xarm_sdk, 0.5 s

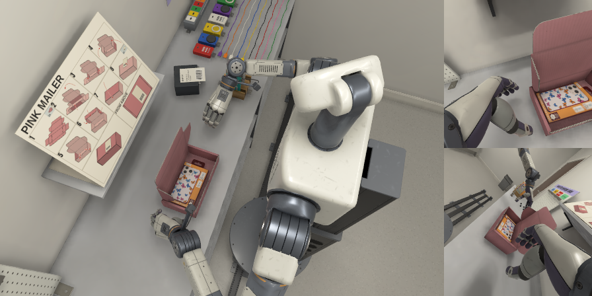R 395 -227 926, 21 23 -95, 1 97 24, 58, tips 15 9 125, 21 82 125, 4 82 125, -13 82 122, -27 83 109. L 416 189 887, 1 -44 -90, -100 -5 1, 87, tips 15 4 124, 21 -98 125, 4 -98 125, -13 -98 121, -28 -98 106. Base. Camera 164 412 2122, 13 -40 -91, -94 -33 1
right.set_servo_cartesian([394.8, -226.9, 925.6, 165.8, 11.5, 176.5])
right.set_gripper_position(513)
right.move_thumb(15.1, 9.2, 124.8)
right.move_index(20.8, 82.2, 125.4)
right.move_middle(4.3, 82.0, 125.4)
right.move_ring(-12.5, 81.6, 121.7)
right.move_little(-27.5, 82.7, 109.2)
left.set_servo_cartesian([416.4, 189.1, 887.1, 179.1, -25.9, -86.6])
left.set_gripper_position(772)
left.move_thumb(15.0, 4.3, 124.0)
left.move_index(21.1, -98.0, 125.4)
left.move_middle(4.0, -97.8, 125.1)
left.move_ring(-12.7, -98.2, 121.4)
left.move_little(-27.6, -98.3, 105.5)
base.move(0.0, 0.0, 0.0)

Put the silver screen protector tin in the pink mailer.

right.set_servo_cartesian([389.5, -287.9, 939.6, 164.7, 11.1, 175.6])
right.set_gripper_position(355)
right.move_thumb(15.1, 18.7, 124.8)
right.move_index(20.8, 72.6, 125.4)
right.move_middle(4.4, 72.3, 125.4)
right.move_ring(-12.5, 72.8, 121.8)
right.move_little(-27.3, 74.3, 109.2)
left.set_servo_cartesian([416.4, 189.0, 887.0, 179.0, -25.9, -86.6])
left.set_gripper_position(769)
left.move_index(21.1, -98.0, 125.5)
left.move_middle(4.1, -98.0, 125.0)
left.move_ring(-12.6, -98.4, 121.4)
left.move_little(-27.6, -98.5, 105.6)
